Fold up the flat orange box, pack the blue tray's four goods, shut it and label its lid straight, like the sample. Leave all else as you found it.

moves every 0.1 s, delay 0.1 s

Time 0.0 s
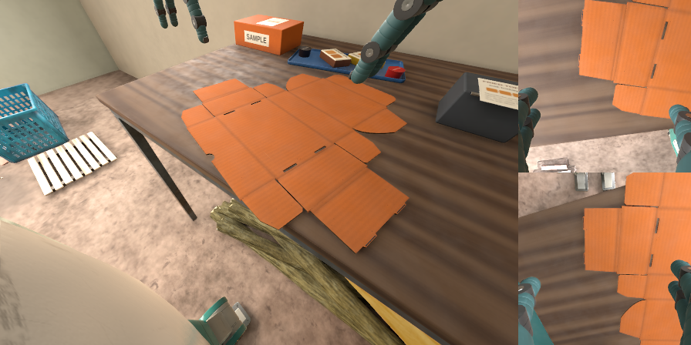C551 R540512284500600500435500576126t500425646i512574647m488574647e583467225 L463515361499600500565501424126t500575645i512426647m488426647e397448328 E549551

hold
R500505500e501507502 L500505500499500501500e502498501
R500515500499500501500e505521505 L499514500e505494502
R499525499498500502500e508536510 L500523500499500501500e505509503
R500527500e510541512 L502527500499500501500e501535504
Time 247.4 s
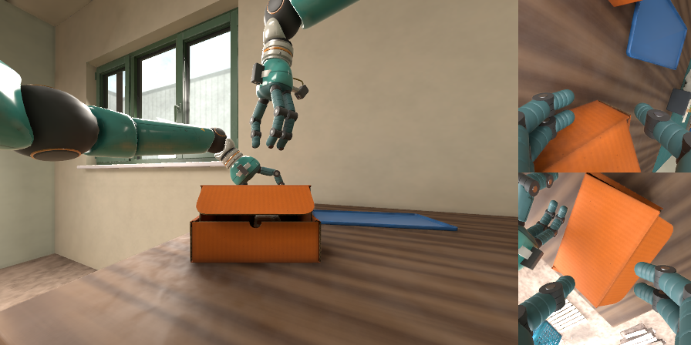C500 R502481333487599508546513412059t500461646i512538647m488538646e572418285 L509515369571571501571429499060t500539646i512462646m488462647e431481303 E500500

R482501498498512499500
R490500499499507499500 L500501499
hold
R500500500
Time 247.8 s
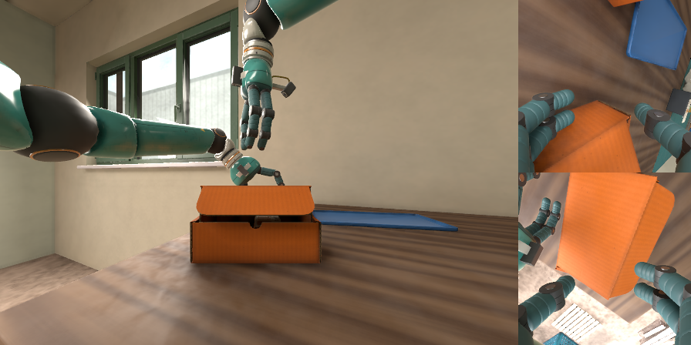C500 R496482332490599507533510406059t500461646i512538647m488538646e563418287 L509515369571571501571429499060t500539646i512462646m488462647e431481303 E500500

hold
hold
R500503498501499503500 L500500498
R501507495503497506500 L501500495
R502511492504495510500 L503500492
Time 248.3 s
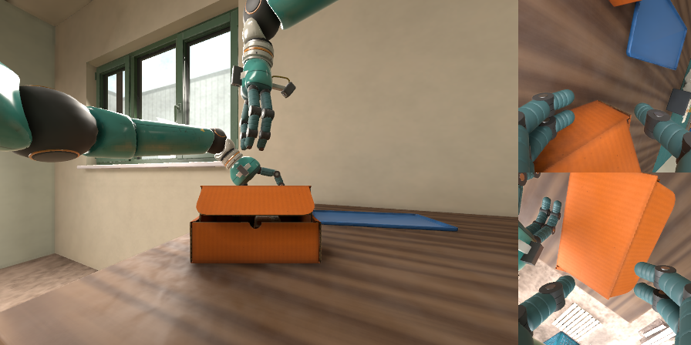C500 R495482332488599507533511406059t500461646i512538647m488538646e564418287 L509515368571571501571429499060t500539646i512462646m488462647e431481303 E500500

R503514489505494513500 L503500492
R503516488505494514500 L501500494500501500500
R503515488505494514500
R502516488505493514500
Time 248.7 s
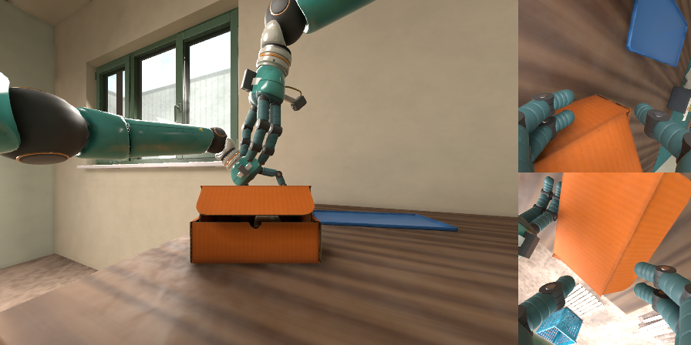C500 R496488328471595513537523410059t500461646i512538647m488538646e578421285 L510515365571571501571430498060t500539646i512462646m488462647e428482303 E500500

R502516488506493514500
R503516488506494514500
R503516488505494514500
R502514489504494512500
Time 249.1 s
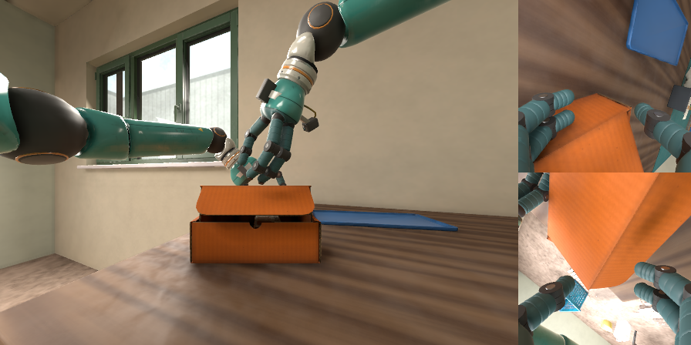C500 R496494323450585517539539417059t500461646i512538647m488538646e592426283 L510515365571571501571429498060t500539646i512462646m488462647e428482303 E500500

R501511492504495510500
R501511497503497506500e508508499
R501513503e501507503
R501512506501499505500e506510502
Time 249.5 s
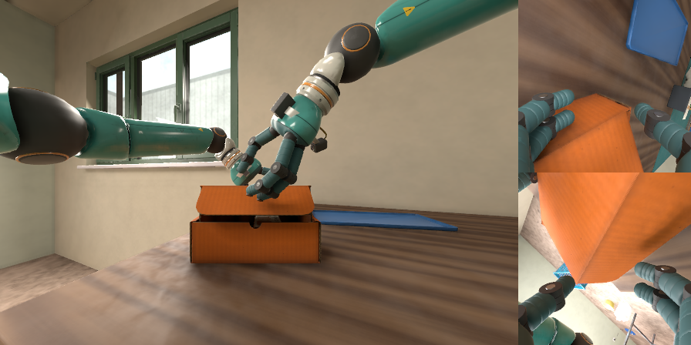C500 R497500319437576518538550422059t500461646i512538647m488538646e599432282 L510515365571571501571429498060t500539646i512462646m488462647e428482303 E500500

R503509505503498511500
R505506505504496512500 L501500500
R503505506505494508500
R500504507505492503500
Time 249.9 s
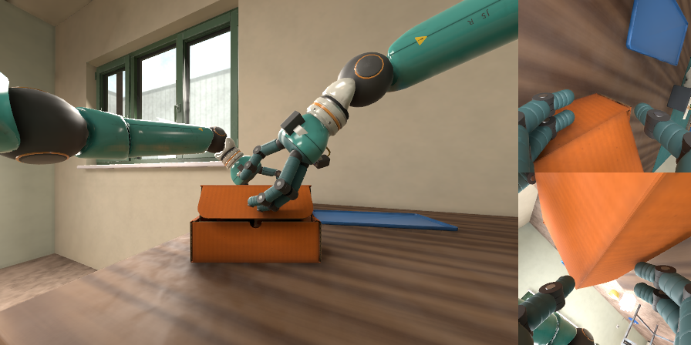C500 R498503321428567518534557425060t500461646i512538647m488538646e604439283 L510515365571571501571429498060t500539646i512462646m488462647e428482303 E500500

R498502506505491498500
R496501506504492494500
R496501506503493491500
R496500505503493491500i500498500
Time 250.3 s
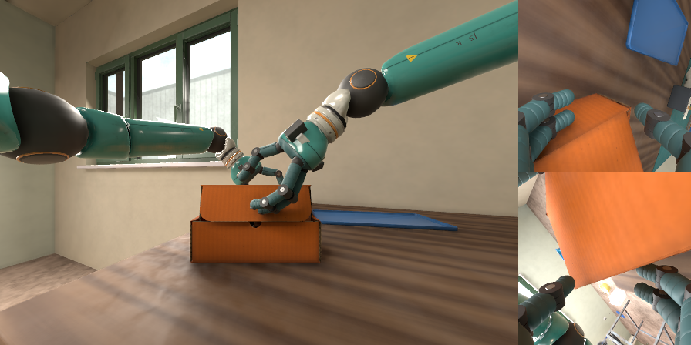C500 R497504324427567513544561434060t500461646i512540647m488538646e605445285 L510515365571571501571429498060t500539646i512462646m488462647e428482303 E500500

R496499505503494491500i500497500
R496499504503496491500
R497500503502497492500i500496500
R498501502501498494500
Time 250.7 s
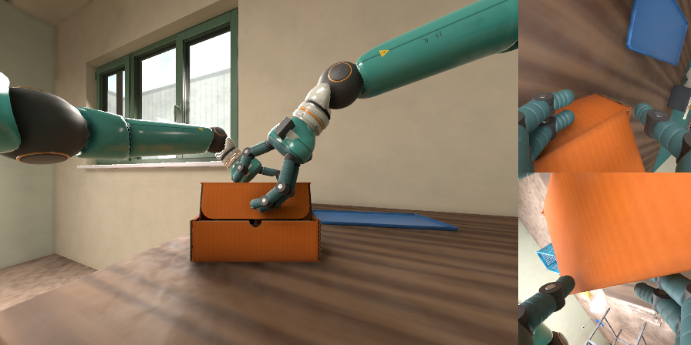C500 R496504325436576510557556440061t500461646i512540647m488538646e599442288 L510515365571571501571429498060t500539646i512462646m488462647e428482303 E500500

hold
Ri500496499
R500500501i500496499
Ri500496499
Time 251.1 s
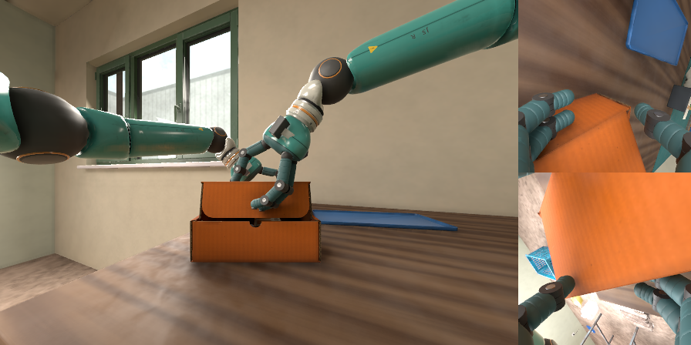C500 R495505326440579510561554442060t500461646i512539647m488538646e596441289 L510515365571571501571429498060t500539646i512462646m488462647e428482303 E500500

R499501501501499498500
R497502500502498494500i500497500
R497504499502497493500
R497506497501497493500
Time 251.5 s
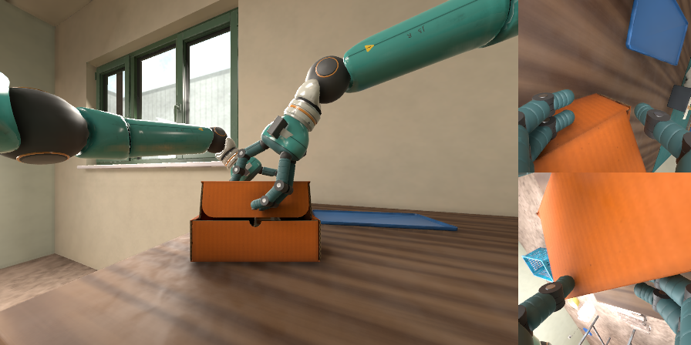C500 R495505326443582510564552443060t500461646i512538646m488538646e594440290 L510515365571571501571429498060t500539646i512462646m488462647e428482303 E500500

R497508496501498492500i500496500
R496509496501498492500
R497507497500498494500
R498504498500499497500
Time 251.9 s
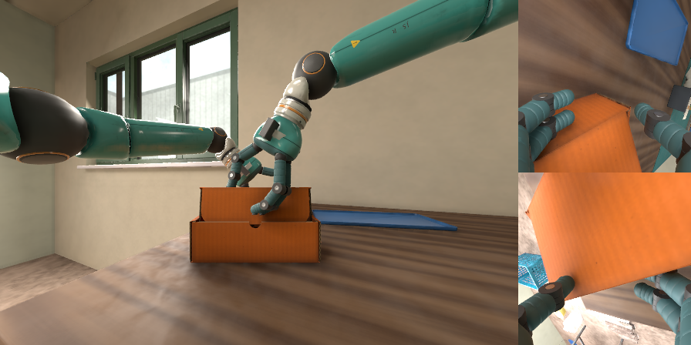C500 R494507325450586510570546446060t500461645i512539646m488538646e589437291 L510515365571571501571429498060t500539646i512462646m488462647e428482303 E500500

Ri500495500
hold
Rt500498500i500497500m500502500
R500503499502498494500t500497500
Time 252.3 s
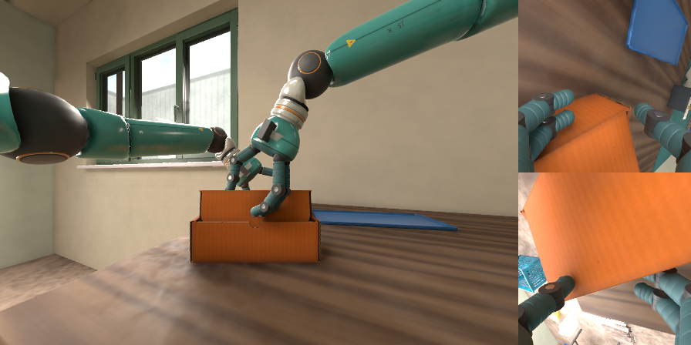C500 R494508324453588510572544447060t500461645i512539647m488538646e588437291 L510515365571571501571429498060t500539646i512462646m488462647e428482303 E500500

R501504499505496488500i500498500
R501506498505496484500
R500509496502499482500e466483502
R498510496500502480500t500499501
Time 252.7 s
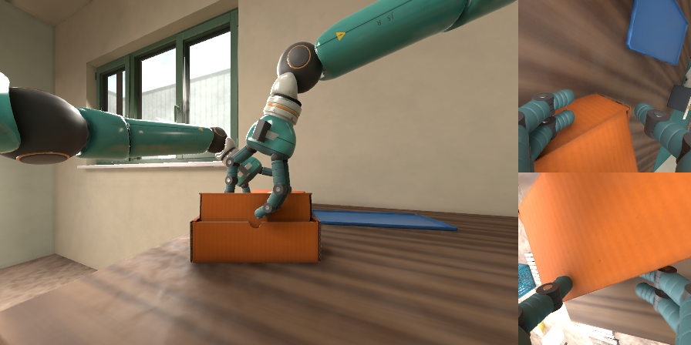C500 R495509324465593513580536452063t500459645i512539647m488539646e582433292 L510515365571571501571429498060t500539646i512462646m488462647e428482303 E500500

R497510496500502480500i500498499
R497510496500502481500i500499499 L493493506
R497510496500503481500i500501500 L485484513
R497509497500503482500i500503500 L474476512
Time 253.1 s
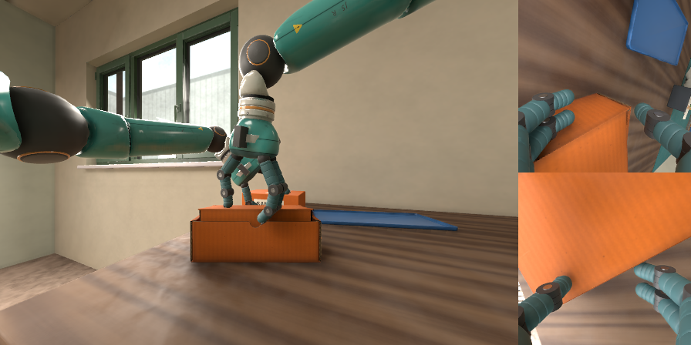C500 R495512322492599514585514450063t500458646i512537646m488539646e565427293 L509514366571571501571429498060t500539646i512462646m488462647e428481303 E500500

R497509498499502485500t500501500 L465473505
R497508499499501489500 L459471500
R499508498499501493500 L459472498500499501500
R500506498499501496500t500501500 L459476497499497504500
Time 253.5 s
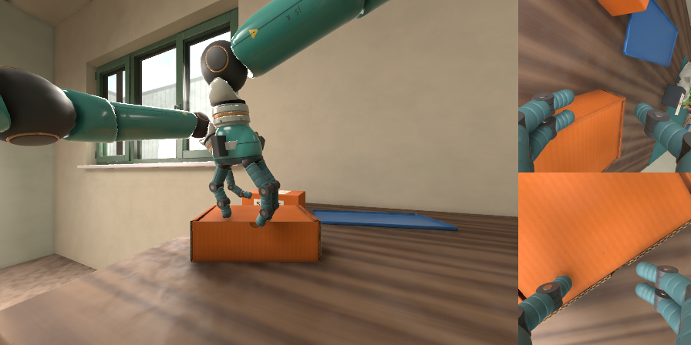C500 R494515322513598514585496447064t500458646i512540646m488539646e551427293 L495502369571571501571429498060t500539646i512462646m488462647e422475302 E500500

L458481494498494507500
R501500499499500498500 L458487491498491510500
R502491499 L457492488498489513500
R504479500499498500500 L458494487497488514500
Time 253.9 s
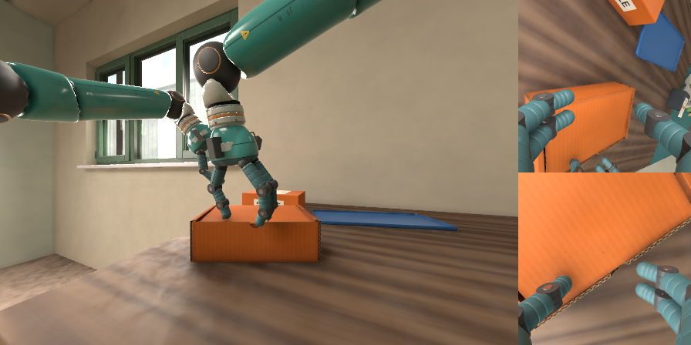C500 R493515322516598515584494446064t500458645i512540646m488539646e549427293 L479494367565576504576435504060t500539646i512462646m488462647e409469298 E500500

R508470501500496502500 L458493487497488514500e474480483
R516473502502493505500 L458494487497488514500
R524483504503489507500 L459494487497488514500
R528490506503486509500e550494492 L467496490497490512500
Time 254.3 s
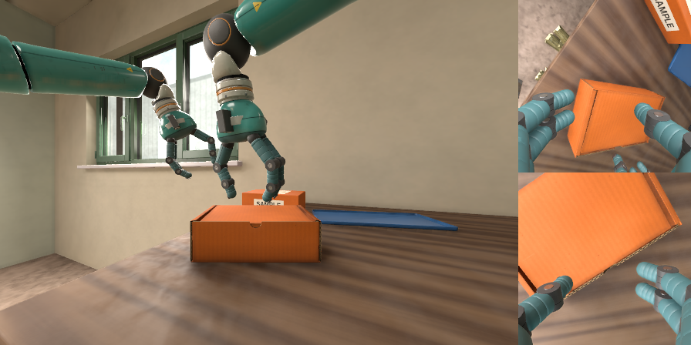C500 R497504322512598516587497452063t500459646i512540646m488539646e557423290 L457491361544589513586454523060t500539646i512462646m488462647e397461291 E500500

R529491507503485510500 L476496493498493509500
R529490507504486510500 L487498496499497505500
R530491506504486509500 L495499499
R530491506503485509500
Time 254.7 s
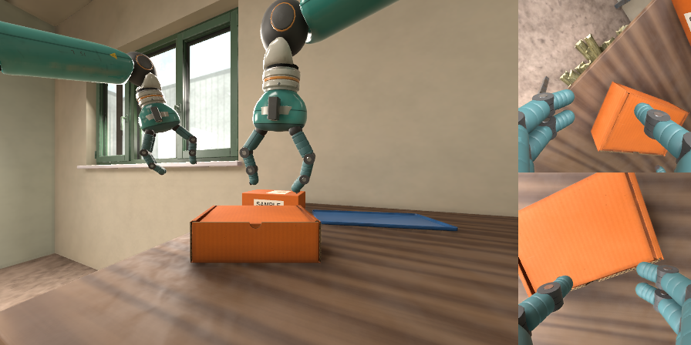C500 R509500325494597522595512471063t500459646i512540646m488539646e580422286 L446490357531594514588466534060t500539646i512462646m488462647e393457287 E500500

R529491507503485510500
R529490507503486510500
R529491506503486509500
R524492506503488508500
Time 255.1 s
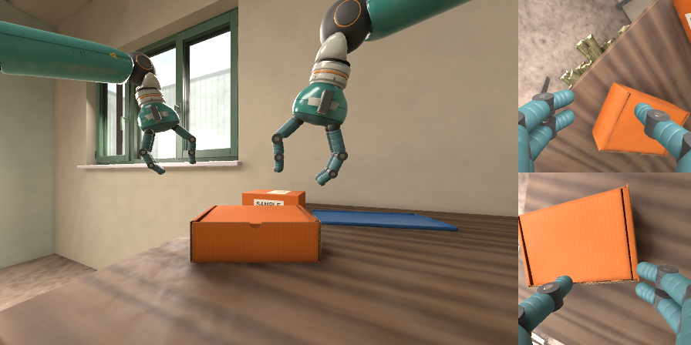C500 R521495328475594524596527494063t500459646i512540646m488539646e601428279 L446490357531594514588467534060t500539646i512462646m488462647e393457287 E500500

R519494505502491506500e522509485
R511496503502494503500
R504499501
hold
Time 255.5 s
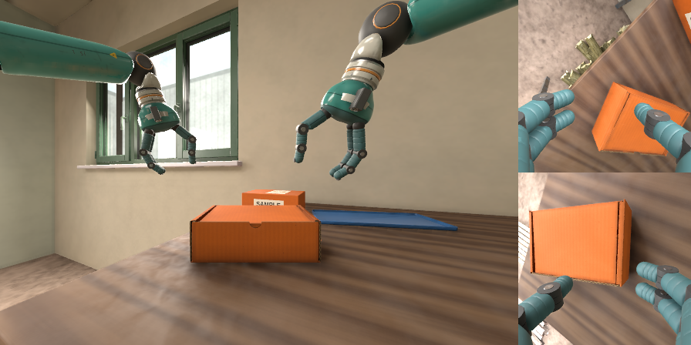C500 R529492330463590523593536508063t500459646i512540646m488539646e611433273 L446490357531594514588467534060t500539646i512462646m488462647e393457287 E500500

hold
hold
hold
B498501494
B495505481
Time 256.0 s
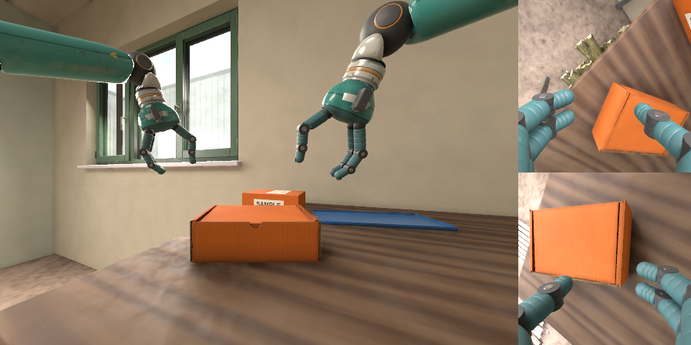C500 R530492330463590523593536509063t500459646i512540646m488539646e612433273 L446490357531594514588467534060t500539646i512462646m488462647e393457287 E500500

B490509465
B486513450
B483515439
B482517434
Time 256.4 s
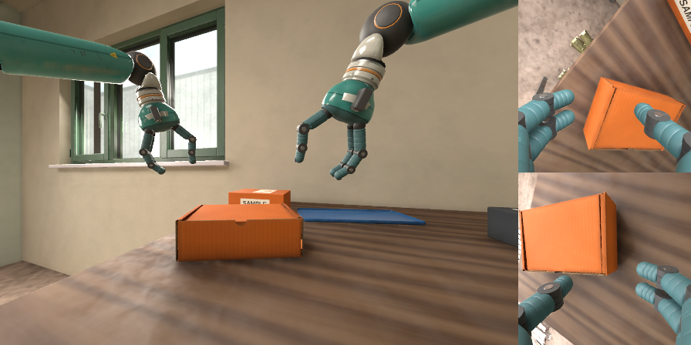C500 R529492330463590523593536509063t500459646i512540646m488539646e611433272 L446490357531594514588467534060t500539646i512462646m488462647e393457287 E500500

B482517434
B483517436
B485514444
B488511457
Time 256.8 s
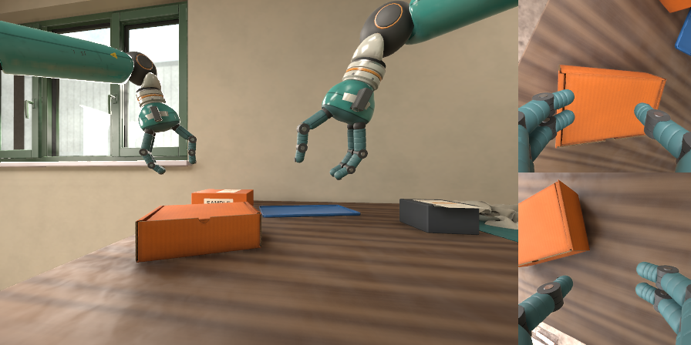C500 R529492330463590523593536509063t500459646i512540646m488539646e612433273 L446490357531594514588467534060t500539646i512462646m488462647e393457287 E500500

B492507472
B497503488
hold
L500501501
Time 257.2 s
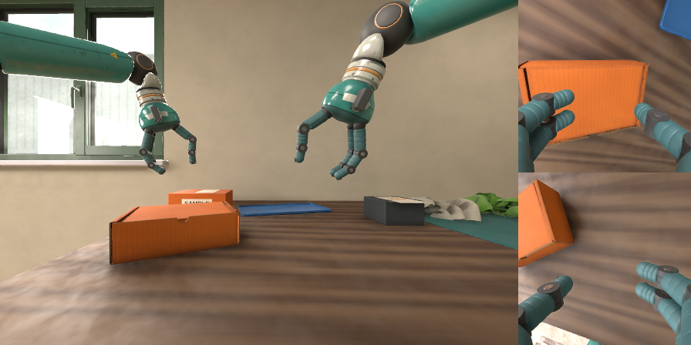C500 R529492330463590523593536509063t500459646i512540646m488539646e612433273 L446490357530594514588467534060t500539646i512462646m488462647e393457288 E500500

hold
hold
hold
R500501500500500501500
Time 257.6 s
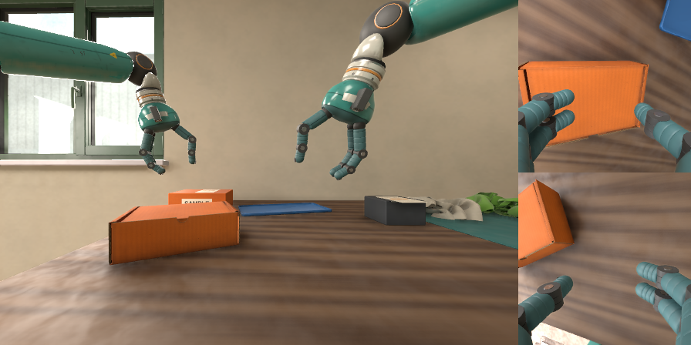C500 R529492330463590523593536509063t500459646i512540646m488539646e611433273 L446490357531594514588467534060t500539646i512462646m488462647e393457287 E500500

R498501500499500502500
R496502499498500504500
R495503498498500507500
R494504498498501509500
